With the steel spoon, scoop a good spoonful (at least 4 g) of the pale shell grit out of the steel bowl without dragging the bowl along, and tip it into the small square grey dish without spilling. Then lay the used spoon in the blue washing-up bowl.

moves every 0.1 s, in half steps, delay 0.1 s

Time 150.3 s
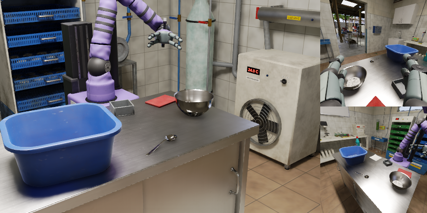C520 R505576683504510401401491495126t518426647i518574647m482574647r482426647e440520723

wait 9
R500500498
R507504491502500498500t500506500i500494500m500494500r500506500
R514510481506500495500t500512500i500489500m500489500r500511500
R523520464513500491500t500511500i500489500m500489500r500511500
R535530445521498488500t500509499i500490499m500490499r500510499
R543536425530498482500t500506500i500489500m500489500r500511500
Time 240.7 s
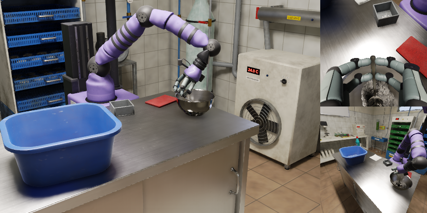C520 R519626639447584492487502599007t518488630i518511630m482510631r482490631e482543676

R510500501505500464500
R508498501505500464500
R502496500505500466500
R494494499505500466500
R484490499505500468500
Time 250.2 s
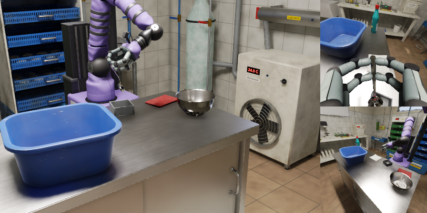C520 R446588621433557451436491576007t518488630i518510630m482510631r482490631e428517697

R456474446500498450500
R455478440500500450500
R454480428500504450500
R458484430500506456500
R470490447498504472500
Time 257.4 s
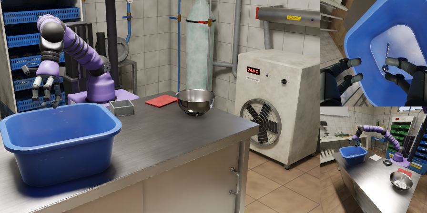C520 R408598526496587450499550587046t518469631i518531630m482531631r482469631e389552637

done
